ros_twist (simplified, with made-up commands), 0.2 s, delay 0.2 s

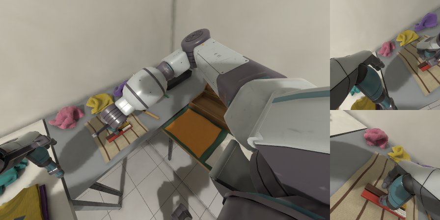R 649 -89 833, 0 0 -100, 100 0 0, 24, tips 21 35 153, 30 79 154, 6 80 155. L 561 128 1006, 1 0 -100, -100 0 -1, 119, tips 22 14 152, 30 -130 154, 6 -130 154. Base. Head -45 48. Camera 186 -56 1407, 47 -47 -74, -71 -71 0

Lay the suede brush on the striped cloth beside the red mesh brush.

right_twist: {linear: {x: 0.000, y: 0.000, z: 0.000}, angular: {x: 0.00, y: 0.00, z: 0.00}}
right_gripper: {position: 0.035}
right_thumb: {thumb_x: 0.000, thumb_y: 0.011, thumb_z: 0.000}
right_index: {index_x: 0.000, index_y: 0.000, index_z: 0.000}
right_middle: {middle_x: 0.000, middle_y: 0.000, middle_z: 0.000}
left_twist: {linear: {x: 0.000, y: 0.000, z: 0.000}, angular: {x: 0.00, y: 0.00, z: 0.00}}
left_gripper: {position: 0.119}
left_thumb: {thumb_x: 0.000, thumb_y: 0.000, thumb_z: 0.000}
left_index: {index_x: 0.000, index_y: 0.000, index_z: 0.000}
left_middle: {middle_x: 0.000, middle_y: 0.000, middle_z: 0.000}
cmd_vel: {linear: {x: 0.000, y: 0.000}, angular: {z: 0.00}}
head: {pan: 0.00, tilt: 0.00}
